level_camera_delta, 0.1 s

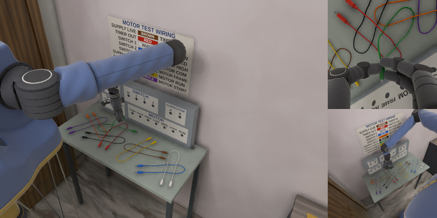R -239 1064 1284, 9 99 5, -25 -3 97, 0, tips 0 -13 160, 15 4 161, -15 14 161. Camera 1178, 2 61 79, 100 -3 0

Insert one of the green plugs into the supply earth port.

R457499536499476498500t500520485i500484489m500482490
